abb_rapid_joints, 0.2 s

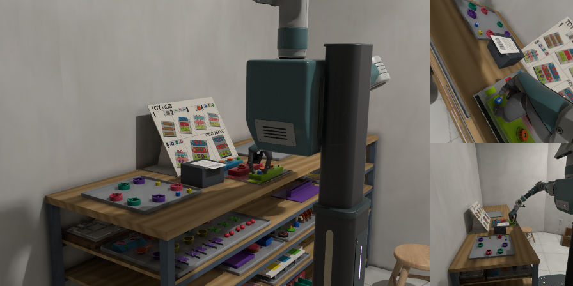R joints 66 101 -97 112 104 -26 -33, 374 -399 43, -1 0 -100, 87 49 -1, 14, tips 15 26 124, 15 68 126, 7 43 74, -10 40 66, -21 39 60. Torso joints 687. Base. Camera -500 1061 484, 58 -79 -20, -80 -59 0
MoveAbsJ [66.5,100.7,-97.5,112.0,104.2,-26.5,-33.5], vmax, fine, tool0;
g_MoveTo 14.5;
Set_thumb [15.2,26.0,123.9];
Set_index [15.2,67.8,125.9];
Set_middle [6.7,43.1,73.7];
Set_ring [-9.5,40.4,65.6];
Set_little [-21.3,39.3,59.5];
Set_torso [687.5];
Set_base [0.0,0.0,0.0];

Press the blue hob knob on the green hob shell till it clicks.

MoveAbsJ [66.8,101.4,-96.5,112.5,104.3,-27.7,-33.2], vmax, fine, tool0;
g_MoveTo 14.6;
Set_thumb [15.2,25.8,123.9];
Set_index [14.8,68.1,125.9];
Set_middle [6.6,43.0,73.1];
Set_ring [-9.6,40.2,65.6];
Set_little [-21.1,39.5,59.6];
Set_base [0.0,0.1,0.0];
